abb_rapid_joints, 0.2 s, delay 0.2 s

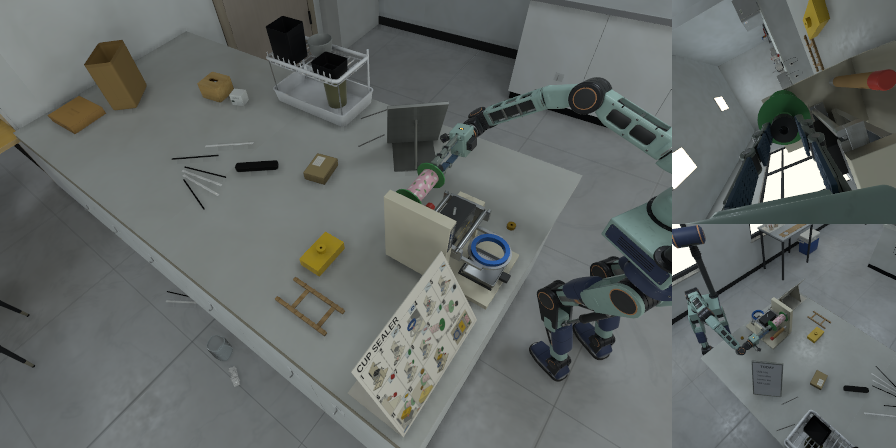R joints -15 71 19 60 71 83 152, 486 510 270, -46 89 -2, -14 -10 -99, 40. Torso joints 371. Base. Camera -332 1090 1243, 61 -15 -78, -38 -92 -11
MoveAbsJ [-14.9,70.6,18.5,60.0,71.3,83.2,152.1], vmax, fine, tool0;
g_MoveTo 40.5;
Set_torso [371.0];
Set_base [0.0,0.0,0.0];

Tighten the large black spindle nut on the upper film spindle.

MoveAbsJ [-14.9,70.5,18.6,60.3,71.3,83.1,152.2], vmax, fine, tool0;
g_MoveTo 50.7;
Set_base [-0.1,0.1,0.0];
